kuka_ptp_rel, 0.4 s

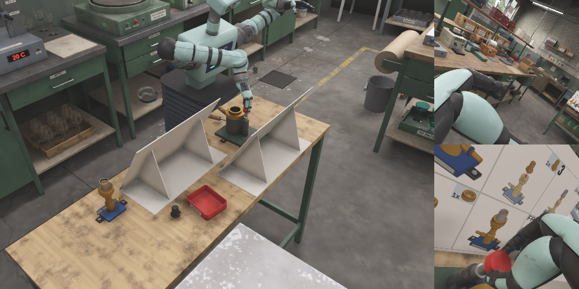R joints 141 82 -119 117 -128 90 -110, 530 -289 154, 0 1 -100, 82 -57 0, 13, tips 12 20 104, 12 56 105, 6 37 59. L joints 20 101 49 142 -152 105 -64, 421 296 391, 88 -43 -20, -45 -89 -6, 81, tips 13 10 103, 18 -89 104, 3 -89 105. Torso joints 164. Base. Camera 1306 -1364 1000, -52 59 -62, 75 66 0

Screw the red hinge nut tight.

R: PTP_REL {A1 -1.54, A2 -16.53, A3 -2.70, A4 -17.40, A5 6.42, A6 27.57, A7 22.70}
R: GRIP(0.0)
R: SET_middle({middle_x 0.0, middle_y 0.0, middle_z -1.5})
L: PTP_REL {A1 0.04, A2 0.06, A3 0.06, A4 0.02, A5 0.04, A6 0.07, A7 0.01}
